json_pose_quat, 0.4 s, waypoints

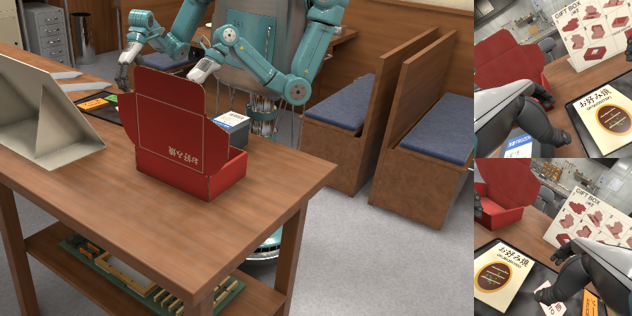R 433 -236 118, -1 25 -97, 100 4 0, 66, tips 15 6 125, 21 87 126, 4 87 125. L 410 -18 119, 5 -24 -97, -98 -18 0, 66, tips 15 -6 125, 21 -87 126, 4 -87 125. Base. Camera 1386 813 630, -73 -48 -48, -58 81 6
{"right": {"position": [0.433, -0.236, 0.118], "rotation": [0.090, -0.686, -0.717, -0.086], "gripper": 0.066, "thumb": [0.015, 0.006, 0.125], "index": [0.021, 0.087, 0.126], "middle": [0.004, 0.087, 0.125]}, "left": {"position": [0.410, -0.018, 0.119], "rotation": [0.077, 0.764, -0.634, 0.096], "gripper": 0.066, "thumb": [0.015, -0.006, 0.125], "index": [0.021, -0.087, 0.126], "middle": [0.004, -0.087, 0.125]}, "base": [0.000, 0.000, 0.000]}

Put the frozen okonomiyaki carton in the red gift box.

{"right": {"position": [0.431, -0.209, 0.020], "rotation": [0.050, -0.692, -0.718, -0.052], "middle": [0.004, 0.088, 0.125]}, "left": {"position": [0.414, -0.049, 0.025], "rotation": [0.046, 0.764, -0.641, 0.056], "index": [0.021, -0.087, 0.125]}}
